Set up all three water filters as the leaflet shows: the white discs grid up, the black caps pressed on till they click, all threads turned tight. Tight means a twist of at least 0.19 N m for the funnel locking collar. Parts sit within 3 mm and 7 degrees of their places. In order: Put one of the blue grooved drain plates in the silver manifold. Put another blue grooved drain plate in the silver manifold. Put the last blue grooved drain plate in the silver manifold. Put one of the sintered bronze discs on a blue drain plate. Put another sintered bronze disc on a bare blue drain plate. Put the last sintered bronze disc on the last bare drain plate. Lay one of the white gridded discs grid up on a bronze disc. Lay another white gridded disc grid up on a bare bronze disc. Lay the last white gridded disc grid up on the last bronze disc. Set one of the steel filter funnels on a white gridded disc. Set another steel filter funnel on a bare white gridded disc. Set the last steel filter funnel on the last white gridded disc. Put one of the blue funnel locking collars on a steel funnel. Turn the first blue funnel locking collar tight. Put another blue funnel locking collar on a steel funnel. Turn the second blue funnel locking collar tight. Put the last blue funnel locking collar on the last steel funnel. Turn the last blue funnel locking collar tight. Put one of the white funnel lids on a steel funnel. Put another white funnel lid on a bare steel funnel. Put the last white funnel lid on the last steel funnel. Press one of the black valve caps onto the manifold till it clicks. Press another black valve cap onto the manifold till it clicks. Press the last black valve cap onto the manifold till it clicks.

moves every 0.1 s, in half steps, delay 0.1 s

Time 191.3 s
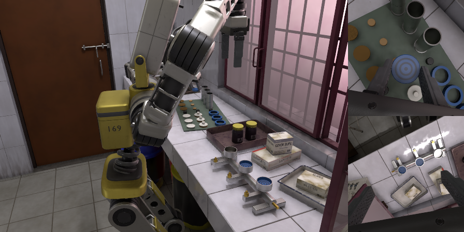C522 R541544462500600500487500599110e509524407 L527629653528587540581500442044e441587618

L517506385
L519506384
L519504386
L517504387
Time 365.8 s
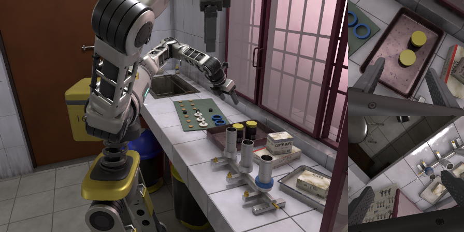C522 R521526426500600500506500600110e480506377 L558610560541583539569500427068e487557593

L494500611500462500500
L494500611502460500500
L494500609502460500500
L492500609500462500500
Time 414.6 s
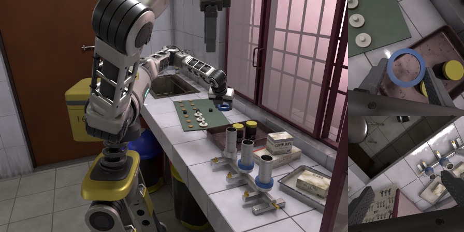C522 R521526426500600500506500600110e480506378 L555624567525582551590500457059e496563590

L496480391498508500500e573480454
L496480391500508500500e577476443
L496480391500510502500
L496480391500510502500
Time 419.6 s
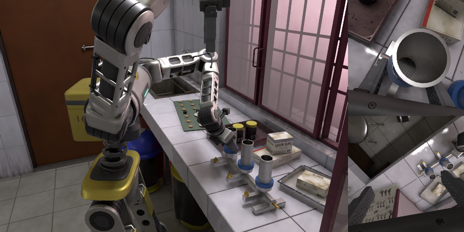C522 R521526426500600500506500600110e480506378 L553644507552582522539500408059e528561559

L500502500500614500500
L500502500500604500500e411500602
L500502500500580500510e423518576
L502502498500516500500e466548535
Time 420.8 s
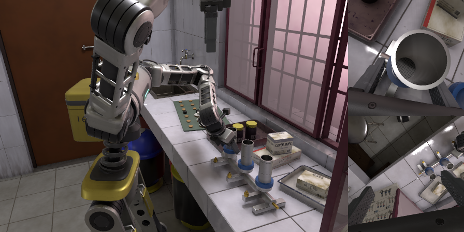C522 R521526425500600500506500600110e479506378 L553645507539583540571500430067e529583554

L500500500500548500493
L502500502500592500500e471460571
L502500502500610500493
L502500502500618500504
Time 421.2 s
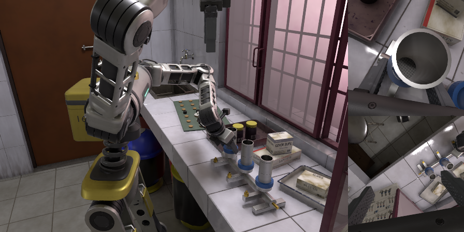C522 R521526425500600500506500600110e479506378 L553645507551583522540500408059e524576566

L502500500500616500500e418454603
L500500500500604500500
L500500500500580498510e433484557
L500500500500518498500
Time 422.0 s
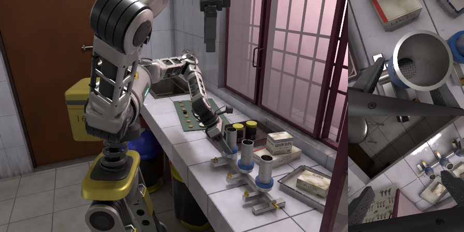C522 R521526426500600500506500600110e479506378 L553645507556583500500500400069e519576572

L498498500502382500500
L498500500502396500500e548530408
L498500498502420500489e533508435
L500498500500484498500
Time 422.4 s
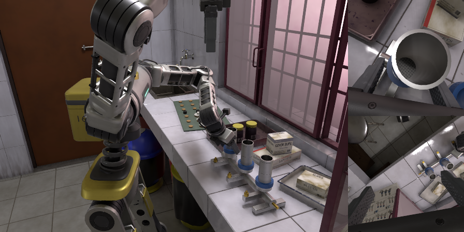C522 R521527425500600500506500600110e479506378 L553645507537583542575500434060e529582554

L500500500500548500491e490474532
L502500502500592500500
L502500502500610500500e451454595
L502500502500616500500
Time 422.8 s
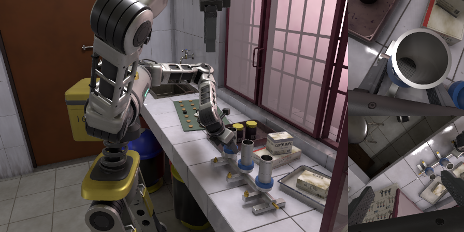C522 R521526425500600500506500600110e479506378 L553645507552583522540500408059e524576566

L502500500500616500500e419456599
L500500500500604500500e416474583
L500500500500580498510
L500500500500516498500
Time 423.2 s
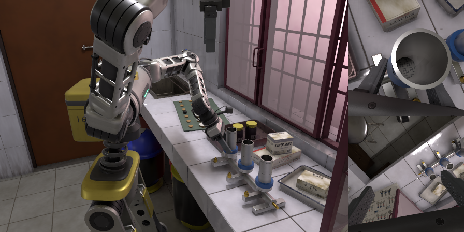C522 R521526426500600500506500600110e479506378 L553645507552583479463500407059e507569583

L500500500500452500508
L502500498500408502500e571536434
L502500500500390500500
L502500500500382498500e580544395
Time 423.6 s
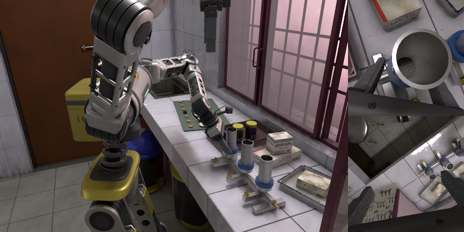C522 R521526426500600500506500600110e479505378 L553645507556583499500500400067e519576572

L498500500502382500500
L498500500502394500500
L498500498500420500491e531510435
L500500500500484500500
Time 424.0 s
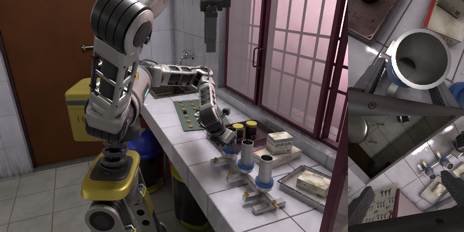C522 R521526425500600500506500600110e479506378 L553645507537583542575500434059e529583554

L502498502502548500493e493466530
L502498502500592500500
L502498502500612500500
L502500502500618500500e430454605
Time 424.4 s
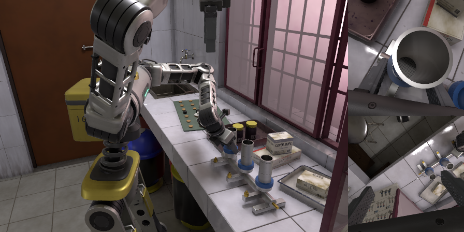C522 R521526425500600500506500600110e479506378 L552645507551583522540500408058e523576566

L502500502500616500500
L502500500500604500500
L502498500500586498500e430484560
L502498500500552498500
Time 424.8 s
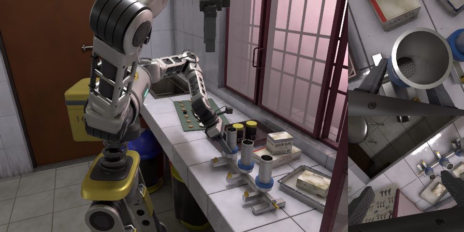C522 R521526426500600500506500600110e479506378 L552645507552583479463500407058e507569583

hold
hold
hold
L502498500500466500510
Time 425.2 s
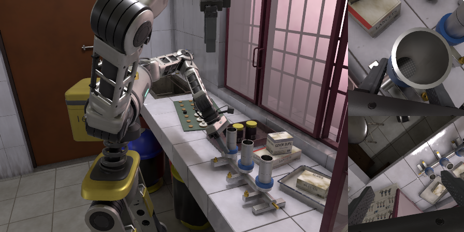C522 R521526425500600500506500600110e479506378 L552645507548583471449500414058e506569585

L502498500500430500509e546528463
L502500500500404500500
L500502498500390498500e586540406
L498502500500382498500
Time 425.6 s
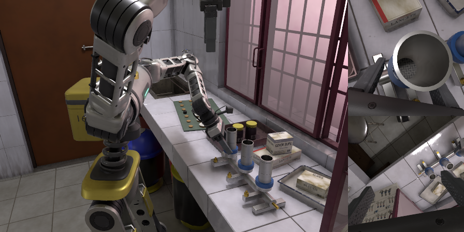C522 R521526426500600500506500600110e479506378 L553645507556583505511499401067e519576572

L500500500502384500500
L498500500502396502500e544538410
L496500499500420500491e532508433
L498500498500484500500
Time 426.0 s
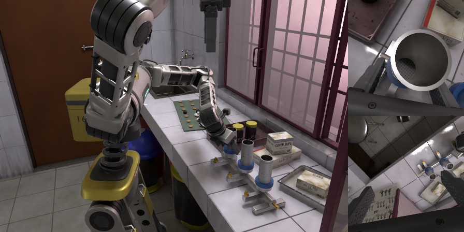C522 R521526425500600500506500600110e479506378 L553645507539583540571500430067e529583554

L500500500500548500493e491470530
L502500502500592500500
L502500502500610500500
L502500502500616500504e430458605
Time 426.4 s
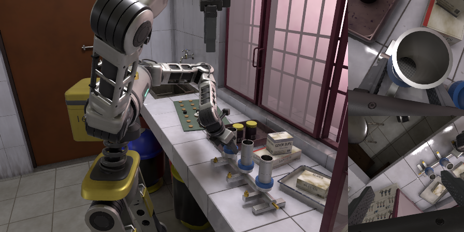C522 R521526425500600500506500600110e479506378 L553645507552583522540500408059e524576566

L502500502500616500500
L502500500500604500500
L502500500500580498510
L502500500500516498500
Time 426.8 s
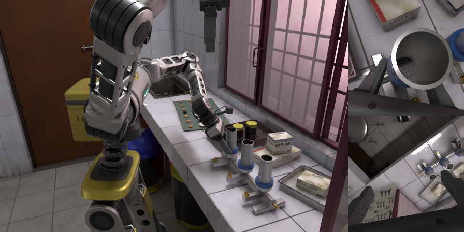C522 R521526426500600500506500600110e479506378 L553645507552583479463500407069e508569583

L500500500500452500500
L500500498500408500500
L500500500500390500500e583542409
L500500500500382500500
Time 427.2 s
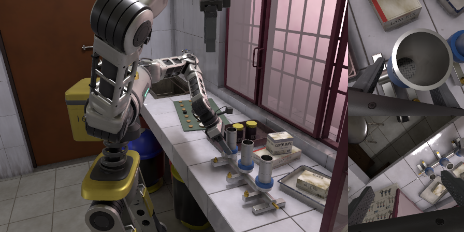C522 R521526426500600500506500600110e479506378 L553645507556583500500500400069e519576572

L500498500502384500500
L498498500502394500500e544538410
L498500500502418500489e532508433
L500500500500484500500
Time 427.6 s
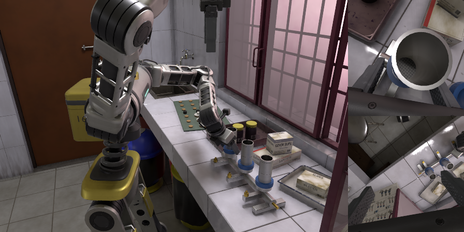C522 R521526425500600500506500600110e479506378 L553645507539583540571500430069e529582554

L500500500500550500491e491470530
L502500502500592500500
L502500500500610500500
L502500500500616500500e432456604
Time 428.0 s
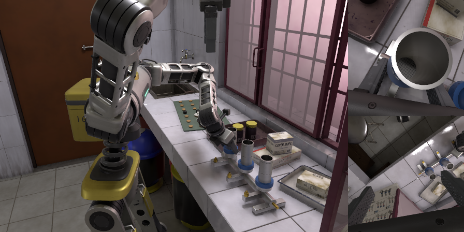C522 R521526425500600500506500600110e479506378 L553645507551583523540500408059e524576565

L500500500500616500500
L500500500500604500500
L500500500500580500510e425498567
L500500500500518500500
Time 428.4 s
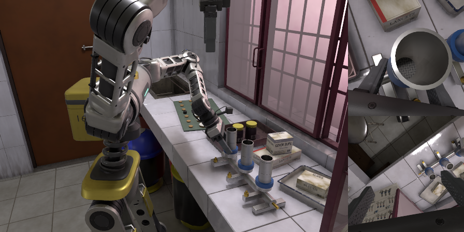C522 R521527426500600500506500600110e479506378 L553645507551583477458500409069e508570583

L500500502500452500500
L502498498500408500500
L502500498500390498500e584544407
L500500500500382498500
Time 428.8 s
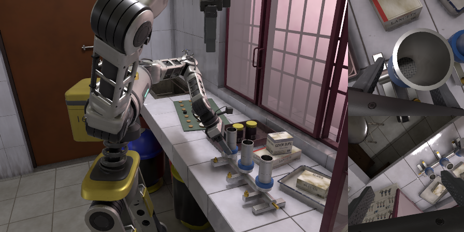C522 R521526426500600500506500600110e479506378 L553645507556583500500500400069e518578572

L500500500500384498500
L498500498502396500500e550526407
L498500498502420500489e539494427
L500498500500482500500
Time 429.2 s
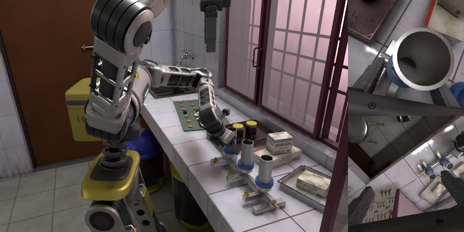C522 R521526426500600500506500600110e479506378 L553645507540583540571500429069e529583554

L500500502500548500488e490470534
L502500502500592500500
L502500502500610500500
L502500502500618500493e431452607
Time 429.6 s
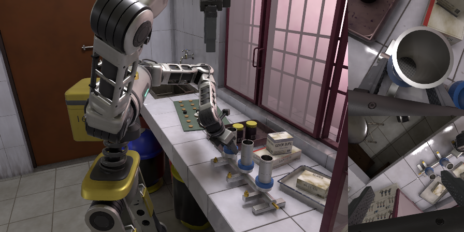C522 R521526425500600500506500600110e479506378 L552645507551583523540500409059e524577566

L502500502500618500504
L502500500500606500500
L502500500500586498500e430482562
L502498500499552496500
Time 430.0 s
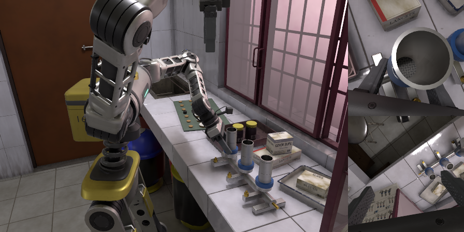C522 R521526426500600500506500600110e479506378 L552645507552583479463500407059e508569583

hold
hold
hold
L502500500500468500510
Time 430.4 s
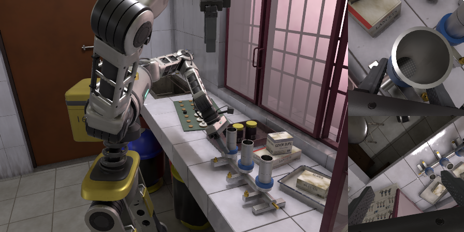C522 R521526426500600500506500600110e479506378 L552645507549583471450500414059e506569585

L502500500500430500508
L502500500500404500500e572540429
L500500498500390500500
L500500498500384500500e580544393
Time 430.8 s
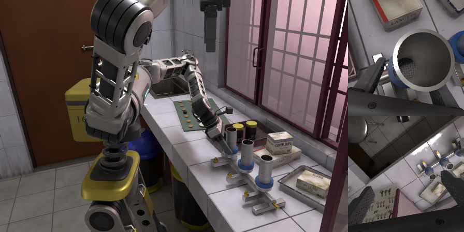C522 R521526426500600500506500600110e479505378 L553645507556583500500500400067e519577572

L498502500502384500500
L498500500502396500500e544536410
L496500499500420500491e532506433
L498498500500484500500
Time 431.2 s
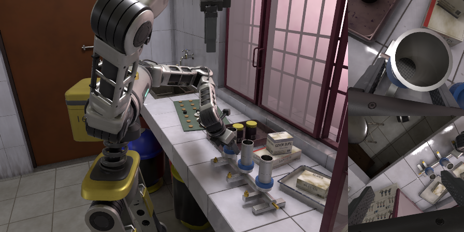C522 R521526425500600500506500600110e479506378 L553645507540583540571500430066e529583554

L500500502500548500493
L502500502500592500500e470464569
L502500502500610500493
L502500502500618500500e432452602
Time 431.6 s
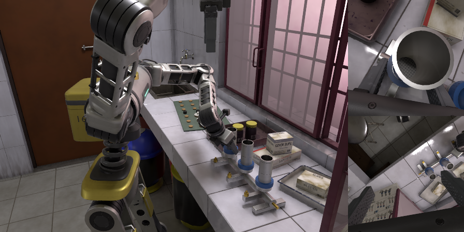C522 R521526425500600500506500600110e479506378 L553645507552583522540500408059e524576566

L502500500500616500500
L500500500500604500500
L500500500500580498510e432488560
L500500500500518498500
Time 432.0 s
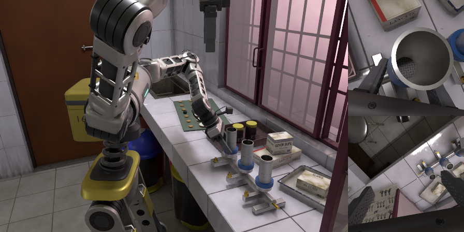C522 R521526426500600500506500600110e479506378 L553645507552583479463500407059e508569583

L500500502500452500500
L502500498500408500500e571532436
L502500498500390500500
L502498498500382498500
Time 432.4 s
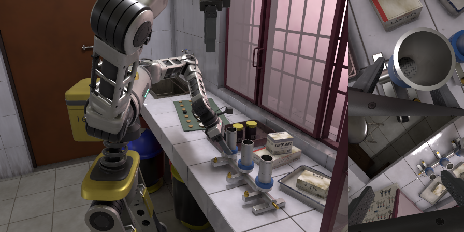C522 R521526426500600500506500600110e479506378 L553645507556583500500500400069e519576572

L498500500502384500500e562546399
L498500500502396500500
L498500498502420500489e532510433
L498500500500484500500e513482481
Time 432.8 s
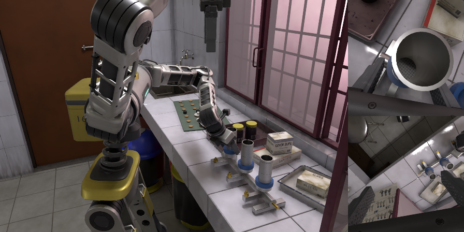C522 R521526425500600500506500600110e479506378 L553646507540583540571500430069e529584554

L502498502500548500493
L502498502500592500500e471462571
L502500502500610500500
L502500502500618500500e432450604
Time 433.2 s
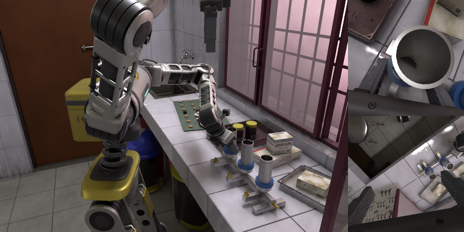C522 R521526425500600500506500600110e479506378 L552646507553583517530500405058e524576566

L502500502500616500500
L502500500500604500500e417470587
L502498500500582498510
L502498500500518498503
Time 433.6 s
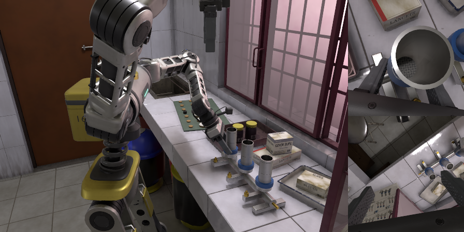C522 R521526426500600500506500600110e479506378 L552646507552583480464500407063e508569583

L500500500500452500500
L500500498500410500500
L500500500500390500506e581546410
L500500500500382500500
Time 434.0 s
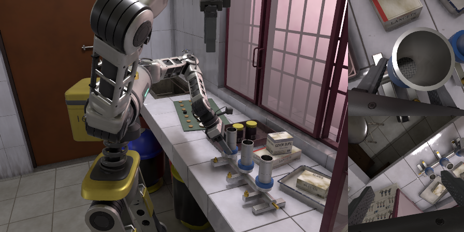C522 R521526426500600500506500600110e479506378 L553646507556583500500500400061e519576572

L500500498500384498500e564540396
L498500498502396500500
L498498498502420500491e532508433
L498500500500484500500
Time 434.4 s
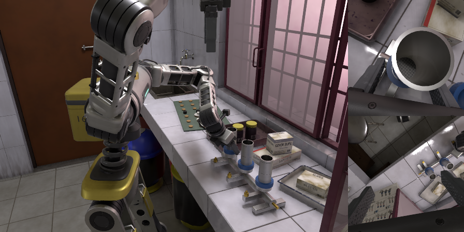C522 R521526425500600500506500600110e479506378 L553646507539583540571500430067e529583553

L502498502500550500485
L501500504500592500500e471460571
L500500500500610500500
L500502500500616500500
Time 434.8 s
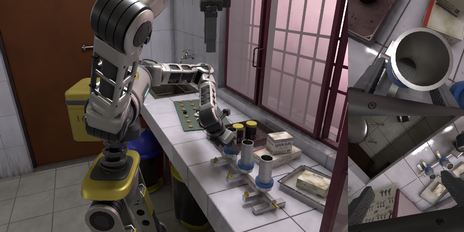C522 R521526426500600500506500600110e479505378 L553646507552582522539500408059e524575565

L498502500500614500500e419458601
L498502500500604502493e418472583
L498500500500586502504e423498565
L498500500500550500500
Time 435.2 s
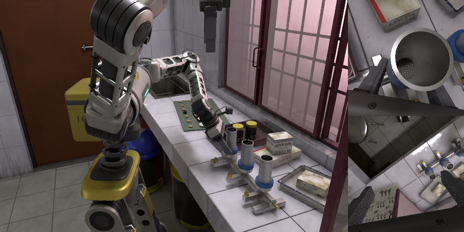C522 R521527426500600500506500600110e479506378 L553646507552583479462500408059e507570584

hold
L498500500500502500500
hold
hold
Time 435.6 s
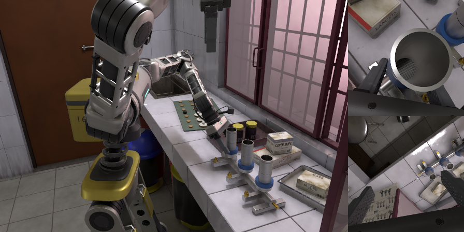C522 R521526426500600500506500600110e479506378 L553646507549582471449500414059e505571585

hold
L498500500500466502510
L498500500500430502508
L498502500500402500500e573540431
L502500500500388498500
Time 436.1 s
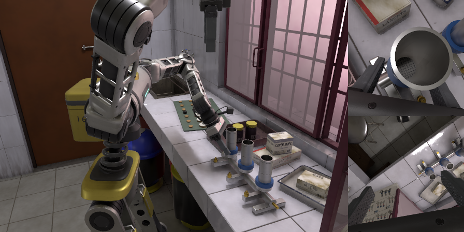C522 R521526426500600500506500600110e479506378 L553646507555583489479500402067e513576578

L502500500500382498500e580546393
L500500500500384500500
L498498500500396500500e550520407
L498500498500418502491e537498428
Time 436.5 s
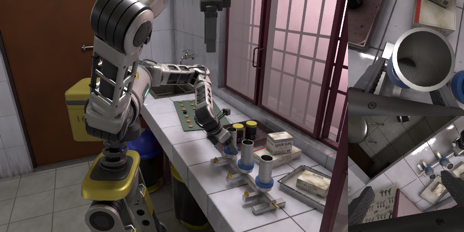C522 R521526425500600500506500600110e479506378 L553646507546583533559499419067e527584557

L500500500502482500500
L500500500500550500493
L502500502500594500500e470462569
L502500500500610500500
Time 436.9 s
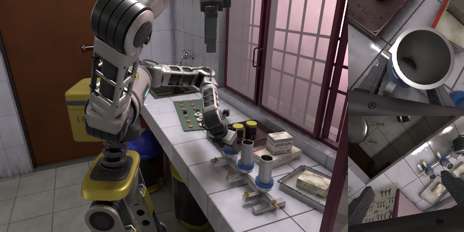C522 R521526425500600500506500600110e479506378 L553646507546583532557500418059e526579561

L502502500500616500500e434452602
L500502500500616500500
L500502500500604500500
L500500500500580500510e435482557
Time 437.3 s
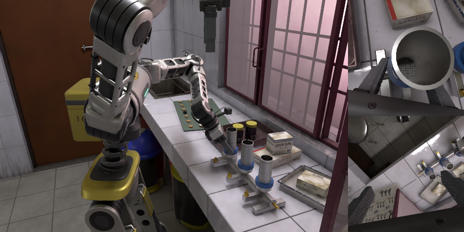C522 R521526426500600500506500600110e479506378 L553646507555583488478500402058e511570581

L500500500500518500500
L502500500500452500500
L500500498500408500500
L500500500500390500500e582546405
